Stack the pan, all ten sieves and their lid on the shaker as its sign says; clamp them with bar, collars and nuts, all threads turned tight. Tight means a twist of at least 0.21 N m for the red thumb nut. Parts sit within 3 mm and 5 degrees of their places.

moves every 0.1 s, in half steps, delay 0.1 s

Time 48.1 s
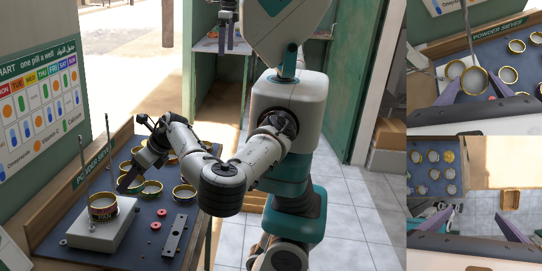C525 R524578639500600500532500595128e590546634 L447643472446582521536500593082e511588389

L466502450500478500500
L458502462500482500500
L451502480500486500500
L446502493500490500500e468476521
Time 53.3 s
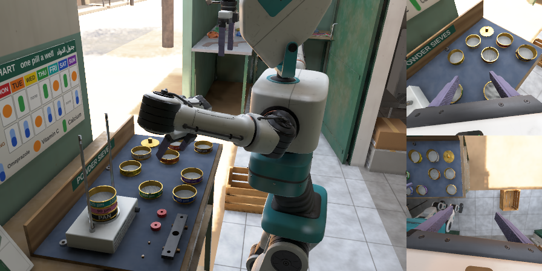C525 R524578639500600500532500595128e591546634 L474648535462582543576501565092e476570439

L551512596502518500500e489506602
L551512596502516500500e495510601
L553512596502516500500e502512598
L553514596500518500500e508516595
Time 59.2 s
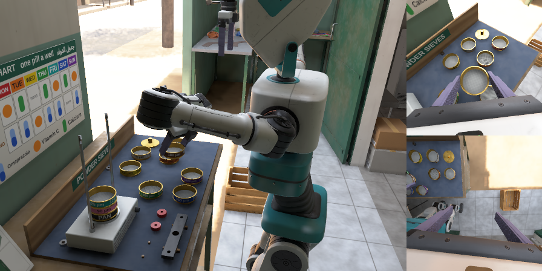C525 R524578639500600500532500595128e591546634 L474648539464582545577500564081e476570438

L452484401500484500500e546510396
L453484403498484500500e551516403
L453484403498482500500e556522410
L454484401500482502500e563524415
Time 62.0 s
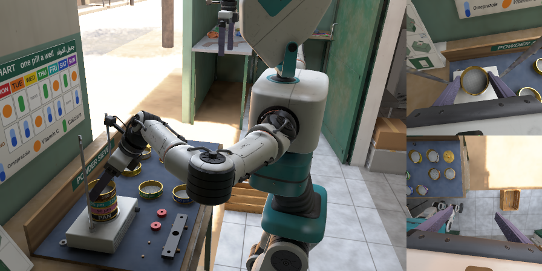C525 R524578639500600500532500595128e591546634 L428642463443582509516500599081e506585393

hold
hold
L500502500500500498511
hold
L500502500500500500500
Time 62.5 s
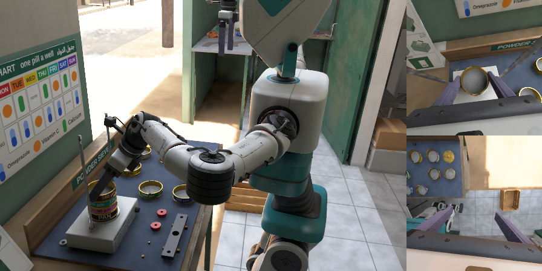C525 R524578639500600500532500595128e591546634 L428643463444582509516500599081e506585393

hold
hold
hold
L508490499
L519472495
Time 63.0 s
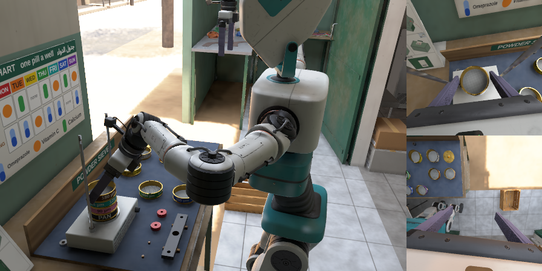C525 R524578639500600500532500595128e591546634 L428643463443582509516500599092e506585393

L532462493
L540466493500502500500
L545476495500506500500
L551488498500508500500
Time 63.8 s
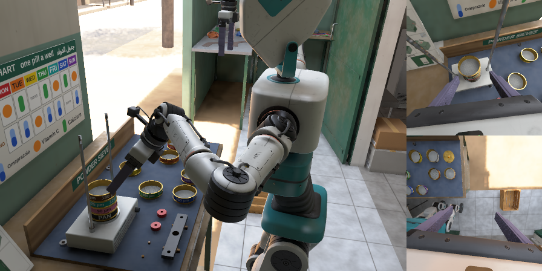C525 R524578639500600500532500595128e591546634 L444635464444582515526500597092e515589387

L517506568498524500500e469470517
L513508577500526500500
L508510586502526500500
L502518596502524498500
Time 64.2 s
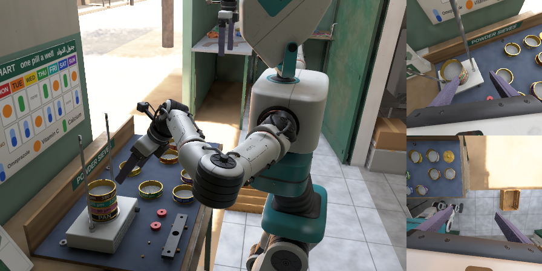C525 R524578639500600500532500595128e591546634 L448636478448582524543501590092e508584392

L494522598500520500500e431458563
L487526599500516500500e429462575
L482530596502512500500e433470582
L478532594502508500500
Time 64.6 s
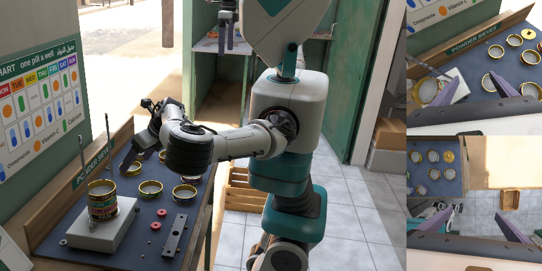C525 R524578639500600500532500595128e591546634 L447640500452582531556501583092e493575405

L474534593502506500500
L474534595502506500500
L474534593500506500500
L474532593
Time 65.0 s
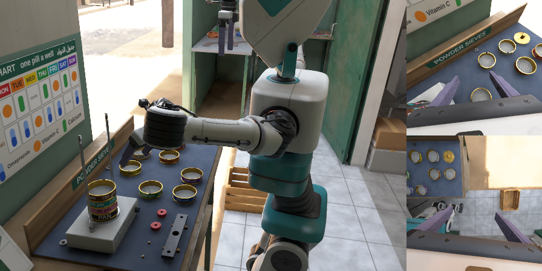C525 R524578639500600500532500595128e591546634 L442647518454582534560500580092e480573425

L473538587502504502500e469516588
L475548579502504502500e476522583
L480554559502504500500
L486556532
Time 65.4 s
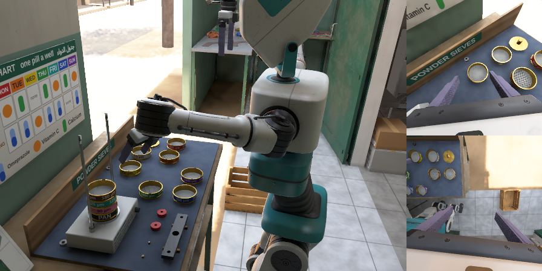C525 R524578639500600500532500595128e591546634 L437657539456582536563500578092e473576445

L490542511
L496520501
hold
L498498500
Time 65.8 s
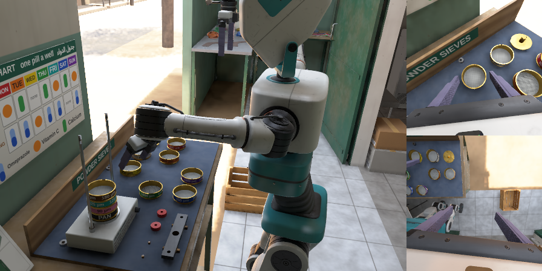C525 R524578639500600500532500595128e591546634 L435666544456582537564500577092e471582450

hold
L493508503500500500508
L487522508
L484534511
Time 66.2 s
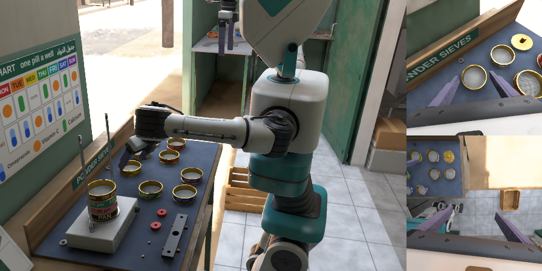C525 R524578639500600500532500595128e591546634 L434667544456582537564499577092e471583450

L484536511
L488524508
L495510503
hold
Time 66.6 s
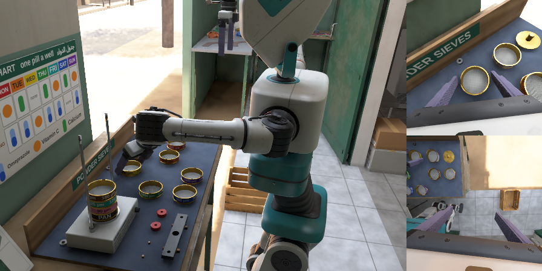C525 R524578639500600500532500595128e591546634 L431673546456582537564500577100e470587453

hold
L500500500500500502460
L500500500500500502460e501492506
Re503496496 L500502500500500500460e501494504
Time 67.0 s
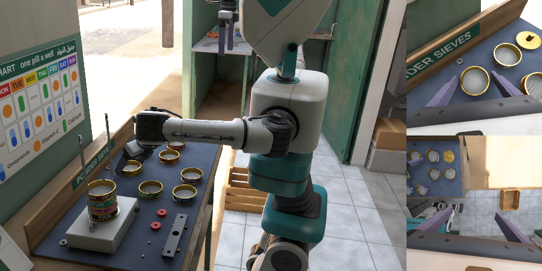C525 R524578639500600500532500595128e591546634 L431673546456582537564500577100e470587454

hold
hold
hold
hold
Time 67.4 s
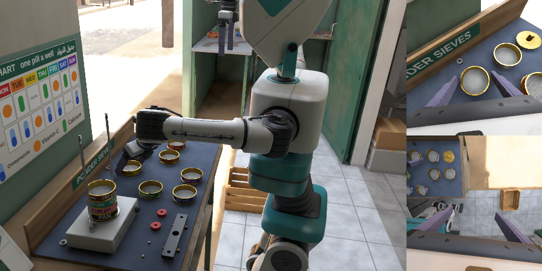C525 R524578639500600500532500595128e591545633 L431673546456582537564500577100e470587454

L500498500500500500460
L500498500500500500460
L500498500500500500490
L500494500500500500490
L500472500500500500490
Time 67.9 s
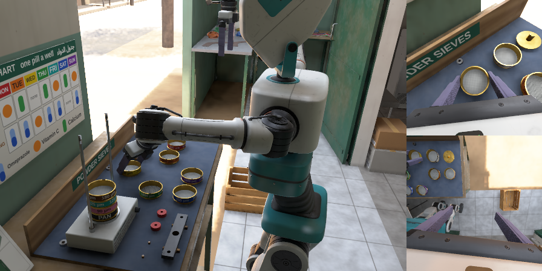C525 R524578639500600500532500595128e591545633 L431673547456582537564500577082e470587454

L501446496
L507424481
L515418462500498500500e514446456
L521432437500496500500e519454434
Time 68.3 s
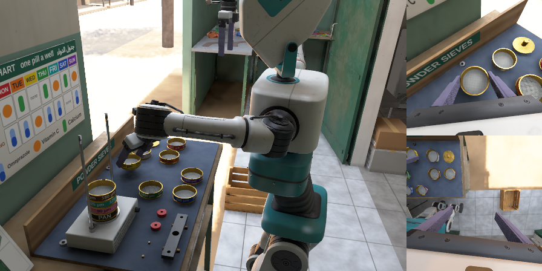C525 R524578639500600500532500595128e591545633 L431663545456582537564500577081e471581450

L526450419500494500500e524470419
L529458410500494498500e529480410
L530462408498496498500e536484409
L532464408498496500500e542492408
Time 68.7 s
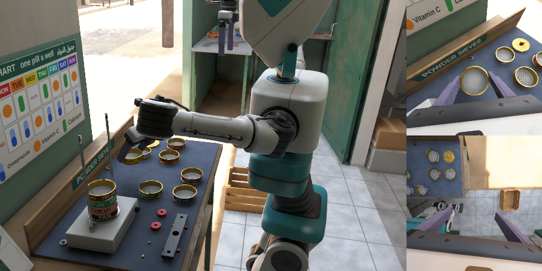C525 R524578639500600500532500595128e591545633 L436651531454581536561500579081e476573433

L532464406498494500500e550496409
L530464406498494500500e556504410
L528464405500494500500e563512413
L524466405500492500500e569520414
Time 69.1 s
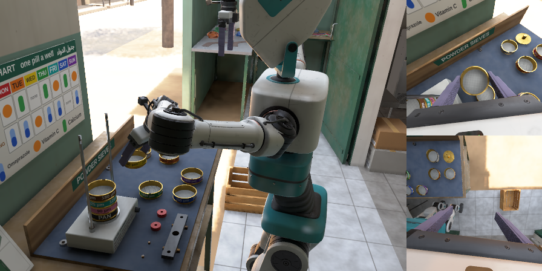C525 R524578639500600500532500595128e591545633 L443643511453582534559500581081e487573413

L521470402498488498500e570532423
L513476399498482498500e570538433
L503480399498476500500
L495486408500472500500
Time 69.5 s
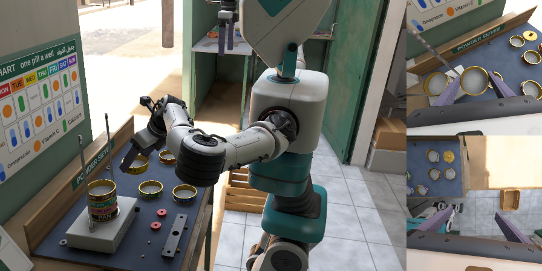C525 R524578639500600500532500595128e591545633 L448635488451582529551500586081e503579396

L488492417500472500500
L480496428498474500500
L472496438498476500500
L463498455498478500500
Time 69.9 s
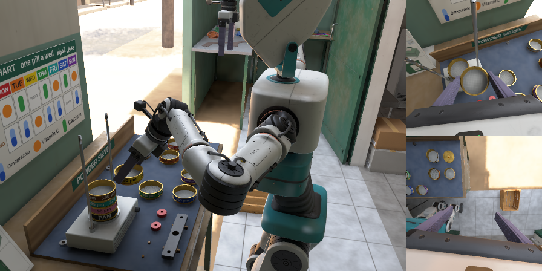C525 R524578639500600500532500595128e591545633 L446633470446582519533500594081e513587389

L455500468500482500500
L448502483500486500500
L446502495500490500500
L449502504
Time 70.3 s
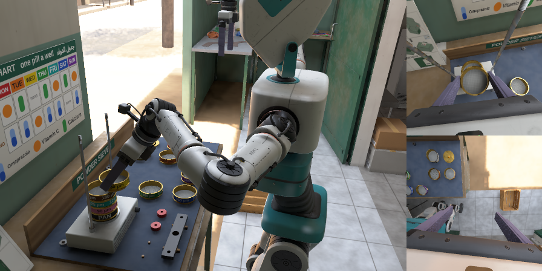C525 R524578639500600500532500595128e591545633 L436633462444582512520500598081e511586390

L458500507500496502500e474476520
L477500504
L492498501
hold
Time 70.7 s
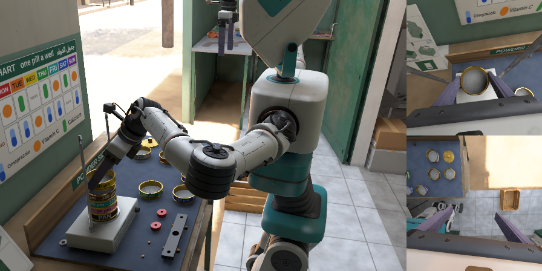C525 R524578639500600500532500595128e591545633 L428633463444582509516500599081e506582393

hold
L502506500
L502512500
L500514500
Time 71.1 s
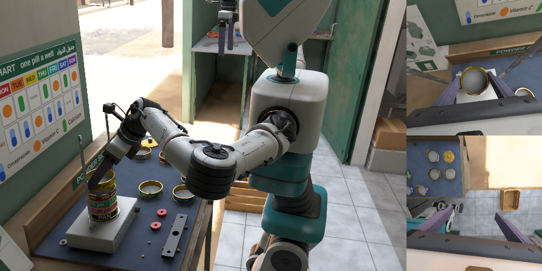C525 R524578639500600500532500595128e591545633 L428633463443582509516500599081e506582393

L500514500
L500512500
L500512500
hold
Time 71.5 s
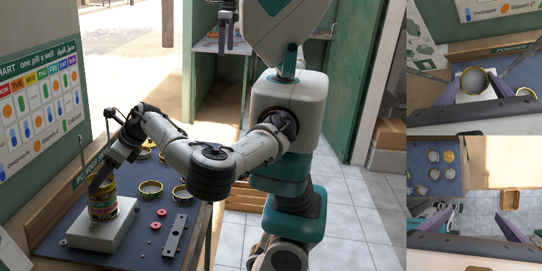C525 R524578639500600500532500595128e591545633 L428636463443582509516500599081e506583393

hold
hold
L500500500500500500511
hold
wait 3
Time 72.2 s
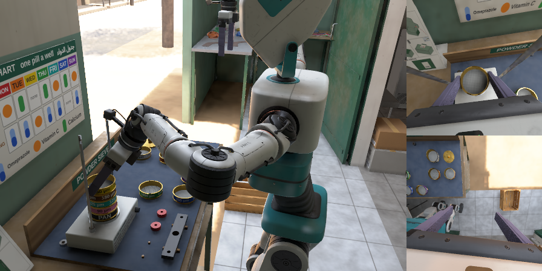C525 R524578639500600500532500595128e591545633 L428637463443582510516500599081e506583393

hold
L508492499
L521474497
L531462495
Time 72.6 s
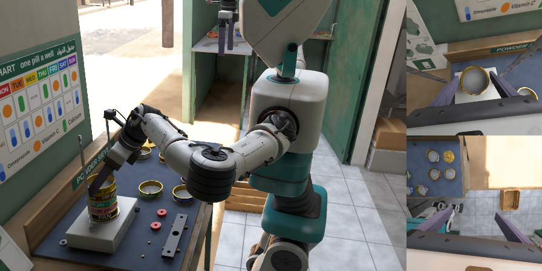C525 R524578639500600500532500595128e591545633 L428637463443582509516500599092e506583393

L540464493500502500500
L548476494500506500500
L551488498500508498500
L549496510500512498500
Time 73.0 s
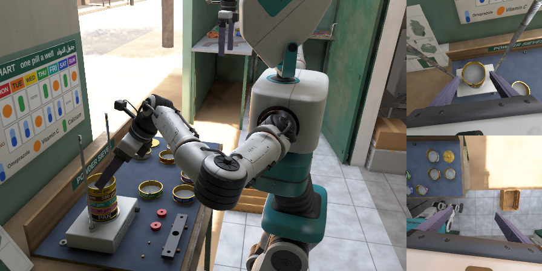C525 R524578639500600500532500595128e591545633 L437630462443582511519500598092e511586389

L539498531500518500500
L529502547498520500500
L521504558498522500500
L518506564500526500500
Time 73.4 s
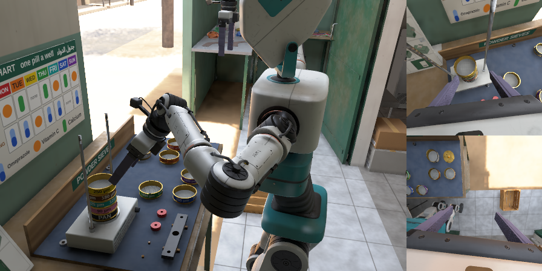C525 R524578639500600500532500595128e591545633 L445629467445582517530500595092e513587389

L517508566502528498500e479476515
L522510563502530498500
L525514555500534500500
L530520548500536500500
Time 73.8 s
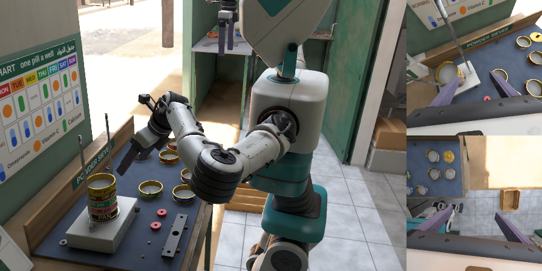C525 R524578639500600500532500595128e591545633 L449631481450582528549500587092e508582392

L532520540502536500500
L535522534502534500500
L536524528500534500500
L536526524500536500500
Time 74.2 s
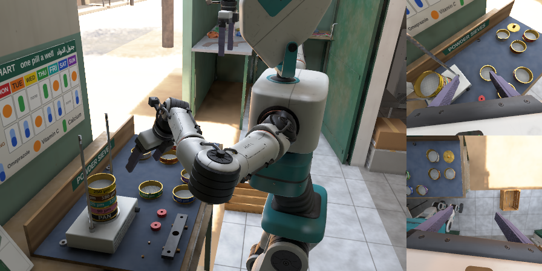C525 R524578639500600500532500595128e591545633 L456635490459582540570500571092e508583392

L537526520500536500500
L540526517500536500500
L540526515500536500500
L540528513500536498500
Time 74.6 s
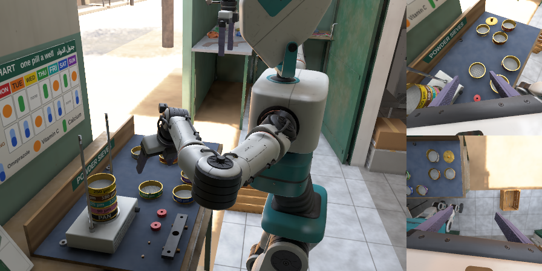C525 R524578639500600500532500595128e591545633 L465641495471582550587500550092e509586391

L540528513500534498500
L540526513500534500500
L543526511500536500500
L540528513500536500500
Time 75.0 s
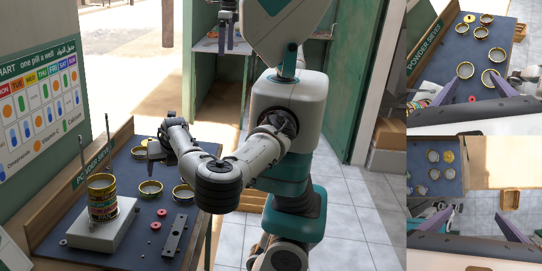C525 R524578639500600500532500595128e591545633 L474647498486582555597500525092e509588390

L540530513500536500500e487492508
L540536513500536500500
L538546513500534500500
L533554512500528500500
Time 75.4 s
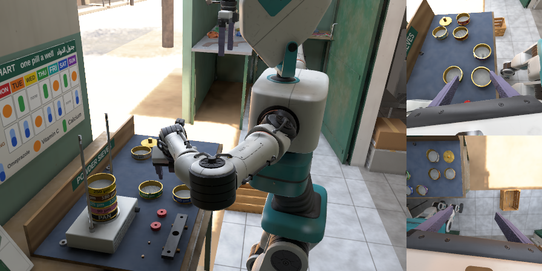C525 R524578639500600500532500595128e591545633 L483654501501582557600500498092e506587392

L521556510500518500500
L511544506
L504520503500502500500
hold
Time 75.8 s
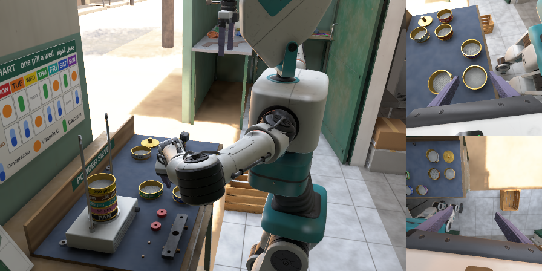C525 R524578639500600500532500595128e591545633 L488665503510582557599500484092e501588396

hold
hold
L501516508500500500507
L503530517e479514515
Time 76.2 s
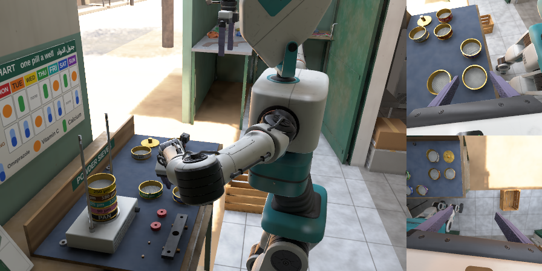C525 R524578639500600500532500595128e591545633 L488666503510582557599500483092e501588396

L503536519e477522518
L501532516
L501518508
hold
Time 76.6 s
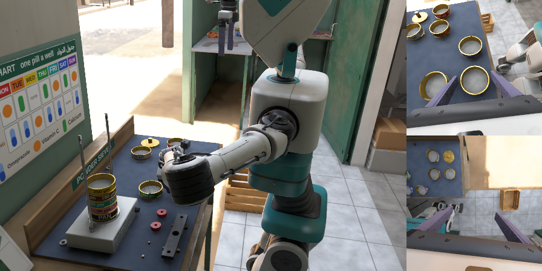C525 R524578639500600500532500595128e591545633 L488673507510582556599500483099e496591400

L500500500
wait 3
L500500500500500500460
L500500500500500500460
L500500500500500500460
hold
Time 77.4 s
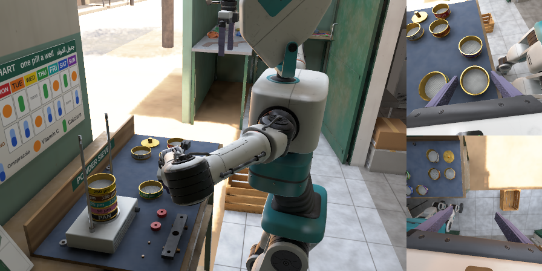C525 R524578639500600500532500595128e591545633 L488673507510582557599500483099e496591400

L500500500500500500460
L500500500500500500490
L500484500500500500490
L500456500500498500490
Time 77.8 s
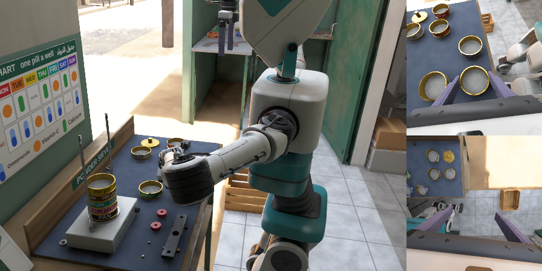C525 R524578639500600500532500595128e591545633 L488673507510582557599500483082e496591400

L490430496500492500500
L477416492500482500500
L467422488500472500500
L460442483500466500500
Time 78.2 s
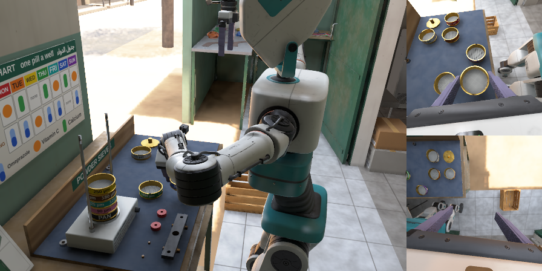C525 R524578639500600500532500595128e591545633 L485657506504582557600500493082e500589397

L456458483500464500500
L454464482500462500500
L456468483500462500500
L456468483500464500500
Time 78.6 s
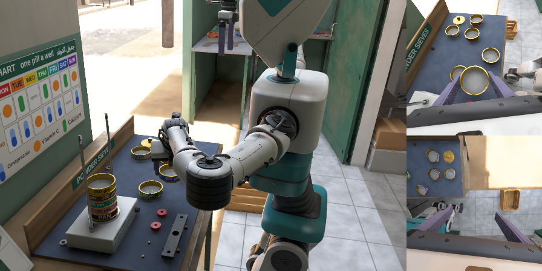C525 R524578639500600500532500595128e591545633 L475648502488582556598500521082e505588393

L457468481500464500500
L457466481500462500500
L457468481500462500500
L457468479500464502500
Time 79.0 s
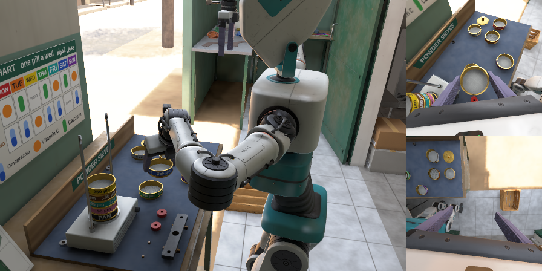C525 R524578639500600500532500595128e591545633 L467642498475582551590500544082e507587392

L458468475500464502500e500484502
L460468473500462500500
L461470469500462500500
L464474463500464500500
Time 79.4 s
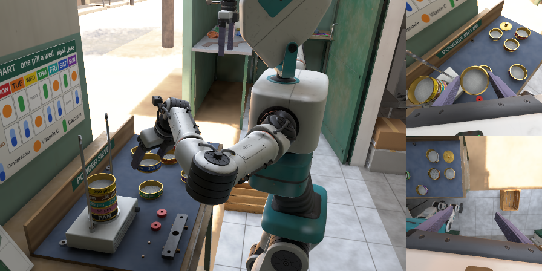C525 R524578639500600500532500595128e591545633 L457634492460582541571500570082e506584393

L465476456500464500500
L466476448500464500500
L471480440500464500500
L478486436500468500500
